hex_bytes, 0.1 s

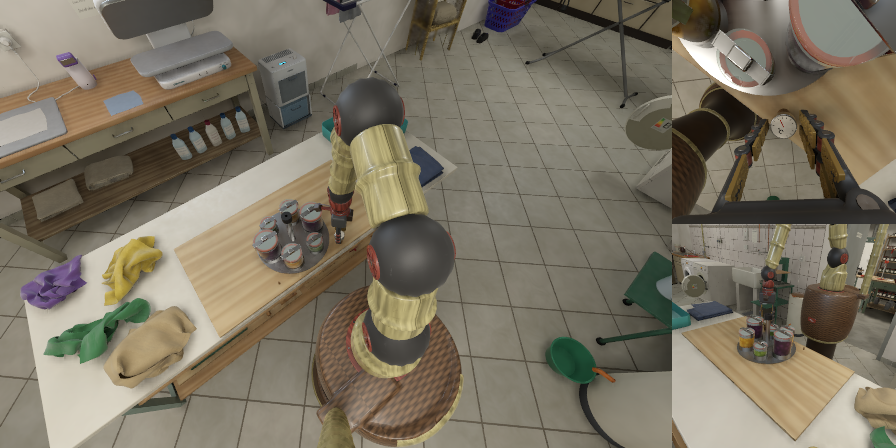R 16 929 520, 0 100 0, 15 0 99, 50. Camera 1007, 0 85 52, 100 0 0

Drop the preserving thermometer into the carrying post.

800800800800800800C6C
